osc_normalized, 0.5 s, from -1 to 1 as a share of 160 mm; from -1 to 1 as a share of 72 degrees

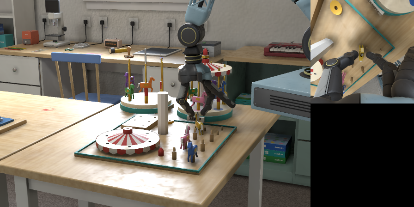R 483 115 86, -5 -7 -100, -52 -85 8, 21, tips 0 -23 176, 30 124 157, 0 21 178, -30 122 159. Base. Camera -646 1410 575, 70 -67 -26, -70 -72 -1

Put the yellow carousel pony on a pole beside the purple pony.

[-0.003, 0.003, -0.070, 0.000, 0.000, 0.000, 0.93, 0.000, 0.047, 0.000, 0.000, 0.000, 0.000, 0.000, -0.041, 0.000, 0.000, 0.000, 0.000, 0.000, 0.000, 0.000]
